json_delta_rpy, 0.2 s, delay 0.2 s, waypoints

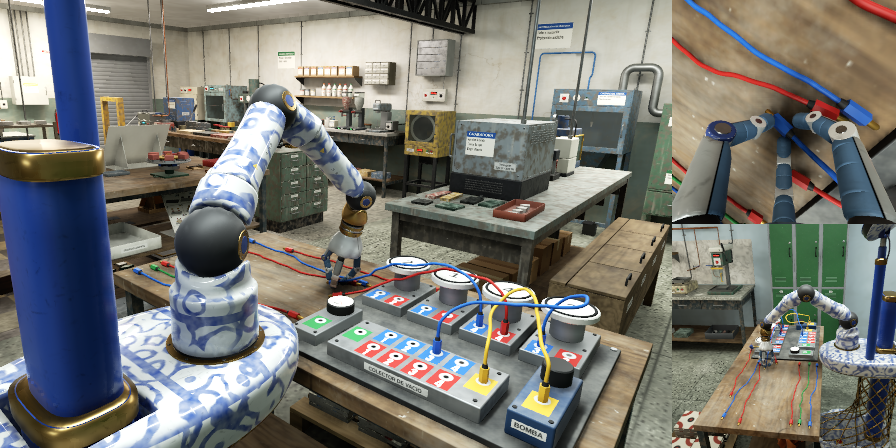R 553 153 880, 0 29 -96, -2 -96 -29, 25, tips 0 -21 146, 18 10 146, -18 10 147. Base. Camera -372 -610 1363, 74 62 -26, 64 -76 3

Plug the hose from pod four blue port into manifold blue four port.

{"arm": {"position": {"x": -0.2, "y": 1.8, "z": -1.9}, "rotation": {"roll": -0.6, "pitch": 0.0, "yaw": 0.6}, "thumb": {"thumb_x": 0.0, "thumb_y": 0.7, "thumb_z": 1.0}, "index": {"index_x": 0.3, "index_y": 0.2, "index_z": 0.1}, "middle": {"middle_x": 0.2, "middle_y": 0.4, "middle_z": 0.2}}, "base": {"forward": 0.1, "left": 0.3, "turn_left": 0.0}}
